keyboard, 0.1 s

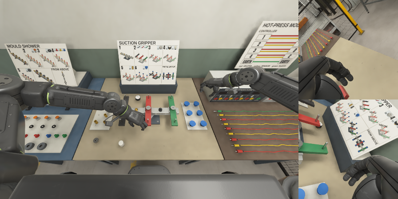R 327 428 380, -1 100 0, -64 0 76, 40, tips 13 13 105, 20 65 106, 5 65 105, -9 34 55, -18 33 50. L -61 508 210, 1 100 1, -97 1 24, 41, tips 13 -12 104, 20 -66 105, 5 -67 105, -8 -34 56, -18 -33 50. Base. Head 0 52. Camera 650, 0 79 61, 100 0 0

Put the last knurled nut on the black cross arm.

L> a22 f5 s3 q3
